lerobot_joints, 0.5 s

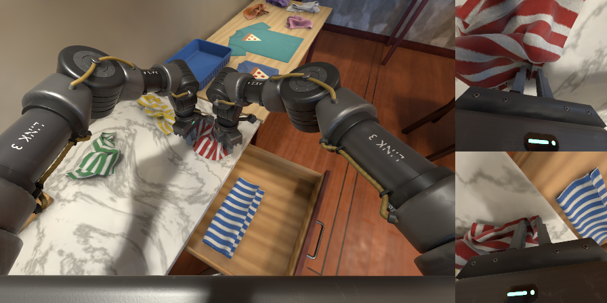R joints 83 -12 -118 47 -66 12 32, 588 -1 834, 1 0 -100, -86 -51 0, 21. L joints 87 3 -126 53 -58 18 28, 630 141 834, 0 0 -100, -88 48 0, 21. Torso joints 777. Base. Head 0 54. Camera 121 0 1463, 58 0 -81, 0 -100 0
{"right_j1.pos": 83.0, "right_j2.pos": -11.5, "right_j3.pos": -117.7, "right_j4.pos": 46.7, "right_j5.pos": -65.6, "right_j6.pos": 12.1, "right_j7.pos": 32.0, "right_grip.pos": 19, "left_j1.pos": 86.8, "left_j2.pos": 2.9, "left_j3.pos": -125.9, "left_j4.pos": 53.4, "left_j5.pos": -58.1, "left_j6.pos": 17.8, "left_j7.pos": 28.1, "left_grip.pos": 19, "t1.pos": 777.0, "forward.pos": 0.0, "left.pos": 0.0, "turn_left.pos": 0.0, "pan.pos": 0.1, "tilt.pos": 54.4}

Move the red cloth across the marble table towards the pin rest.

{"right_j1.pos": 82.4, "right_j2.pos": -13.3, "right_j3.pos": -119.2, "right_j4.pos": 42.3, "right_j5.pos": -65.4, "right_j6.pos": 14.5, "right_j7.pos": 30.2, "right_grip.pos": 10, "left_j1.pos": 86.0, "left_j2.pos": 1.5, "left_j3.pos": -126.9, "left_j4.pos": 49.9, "left_j5.pos": -57.9, "left_j6.pos": 19.7, "left_j7.pos": 26.9, "left_grip.pos": 10, "t1.pos": 776.6, "forward.pos": 0.2, "left.pos": 0.0, "turn_left.pos": 0.0, "pan.pos": 0.2, "tilt.pos": 54.4}
